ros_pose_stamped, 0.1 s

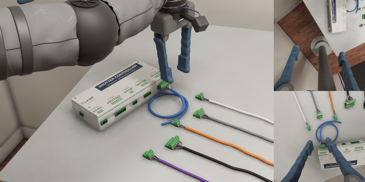R 674 -80 82, 0 0 -100, -97 -24 0, 40. L 403 101 310, 0 0 -100, -7 -100 0, 124. Camera 203 -825 657, 36 73 -58, 87 -49 -9
right_pose: {position: {x: 0.6741, y: -0.0802, z: 0.0825}, orientation: {x: 0.787, y: -0.616, z: 0.001, w: 0.002}}
right_gripper: {position: 0.0403}
left_pose: {position: {x: 0.4035, y: 0.1006, z: 0.3100}, orientation: {x: 0.999, y: -0.034, z: 0.000, w: 0.000}}
left_gripper: {position: 0.1240}

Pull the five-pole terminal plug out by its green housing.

right_pose: {position: {x: 0.6743, y: -0.0803, z: 0.0822}, orientation: {x: 0.788, y: -0.616, z: 0.002, w: 0.000}}
left_pose: {position: {x: 0.4034, y: 0.1007, z: 0.3100}, orientation: {x: 0.999, y: -0.034, z: 0.000, w: 0.001}}
